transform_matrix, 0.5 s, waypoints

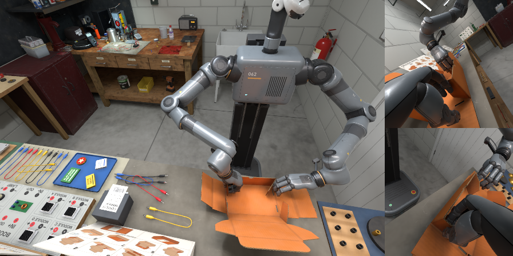R 487 -134 42, 5 -23 -97, -19 95 -24, 0, tips 16 40 123, 24 53 123, 6 54 122, -13 53 119. L 469 103 43, 9 -42 -90, -20 88 -43, 40, tips 17 -18 124, 26 -73 124, 6 -75 125, -15 -76 121. Base. Camera 920 -190 831, -70 -15 -70, -16 99 -4
right matrix: -0.980 -0.192 0.052 0.487 -0.199 0.952 -0.234 -0.134 -0.004 -0.240 -0.971 0.042; gripper: 0.000; thumb: 0.016 0.040 0.123; index: 0.024 0.053 0.123; middle: 0.006 0.054 0.122; ring: -0.013 0.053 0.119
left matrix: -0.975 -0.202 0.089 0.469 -0.220 0.880 -0.420 0.103 0.007 -0.430 -0.903 0.043; gripper: 0.040; thumb: 0.017 -0.018 0.124; index: 0.026 -0.073 0.124; middle: 0.006 -0.075 0.125; ring: -0.015 -0.076 0.121
base: 0.000 0.000 0.000

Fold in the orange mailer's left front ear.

right matrix: -0.980 -0.192 0.044 0.487 -0.197 0.951 -0.238 -0.136 0.004 -0.242 -0.970 0.031; thumb: 0.022 0.073 0.105; index: 0.022 0.035 0.114; middle: 0.006 0.047 0.119; ring: -0.013 0.051 0.119
left matrix: -0.985 -0.165 0.051 0.469 -0.173 0.933 -0.314 0.065 0.004 -0.319 -0.948 0.047; gripper: 0.042; thumb: 0.016 -0.018 0.124; index: 0.026 -0.077 0.125; middle: 0.006 -0.076 0.125; ring: -0.015 -0.075 0.121
